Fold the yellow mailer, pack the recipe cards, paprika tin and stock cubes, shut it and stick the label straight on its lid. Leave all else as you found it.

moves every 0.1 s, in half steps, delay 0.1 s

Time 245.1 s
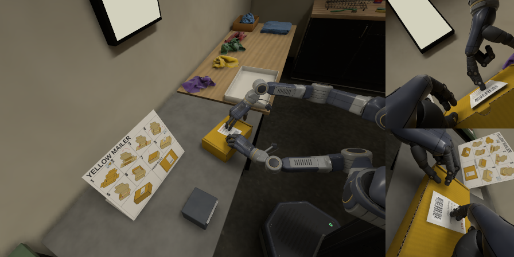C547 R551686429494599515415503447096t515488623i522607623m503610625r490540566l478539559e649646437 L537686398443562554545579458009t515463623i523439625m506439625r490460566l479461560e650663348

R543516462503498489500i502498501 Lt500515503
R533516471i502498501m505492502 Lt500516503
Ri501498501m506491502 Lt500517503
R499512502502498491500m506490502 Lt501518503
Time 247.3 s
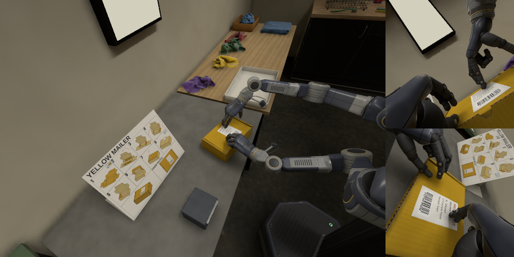C547 R545685435496599515416505446096t515488623i524604625m505603626r490540566l478539559e642642434 L537684398442561555544580459014t515468624i523439625m506439625r490460566l479461560e650664348

Rm497509499
Rm498509499 Lt500523501i500498500m500497500
R500502500 L499512498t501532499i500489500m500489500
R501488498m498509499 L499518498498500499500t501542496i500481500m500481500
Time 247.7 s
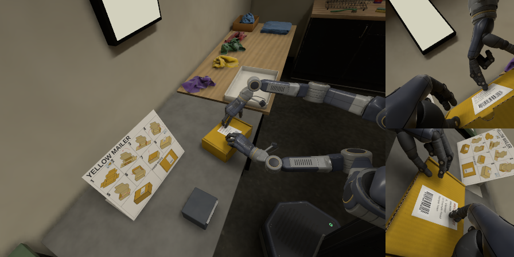C547 R545685436496599515416505446096t515488623i524604625m505605626r490540566l478539559e642642434 L536684398442560555544580459018t515471625i523438625m506438625r490460566l479461560e650664348

R508466498m499507499 L501512498t501549494i500480500m500480500
R522446504501500498500m502497500 L501502496498498501500t502548494
R546450520m503494500 L502488493t499545494m500494500
R567462534e553490532 L502476491501500504500t501539494
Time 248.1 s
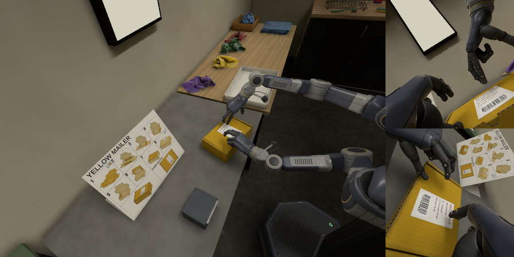C547 R548678437498599516416507446096t515488623i524604625m504611625r490540566l478539559e644639436 L536681398441560555544580460053t518484625i523417625m506416625r490460566l479461560e651663349

R578470543e566494532 L494462481504500507500t499530494e497496505
R580472545e567498528 L485448465507500510500t501520495e490500507
R580472543e565498522 L480434454512500513500t502508497e483508507
R579472541e562498519 L479428450513500515500t500488503e478510509
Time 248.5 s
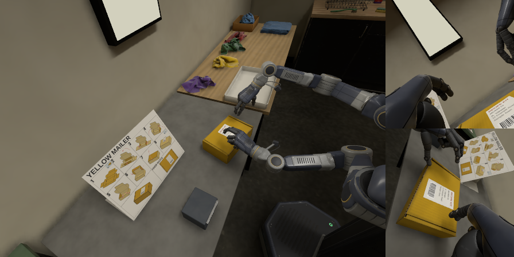C547 R565671447498599516416507447096t515488623i524604625m506607625r490540566l478539559e658638443 L534671393438554557540584463085t519516620i523416625m506416625r490460566l479461560e651661350

R579472541e563496515 L485446463509500510500t497481504
R580472543 L493476483t496481503
R558480533 Lt497486501
R525492513
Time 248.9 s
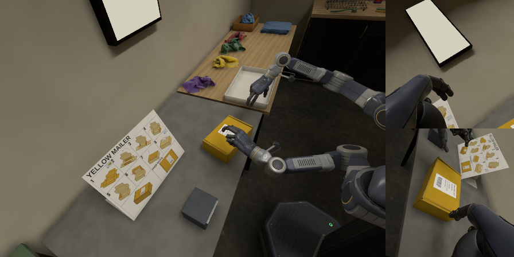C547 R583665456498599516416507447096t515488623i524604625m506607625r490540566l478539559e672638446 L531662388435548560535588468066t516497624i523416625m506416625r490460566l479461560e647662351

L499500496
R498498494
hold
hold
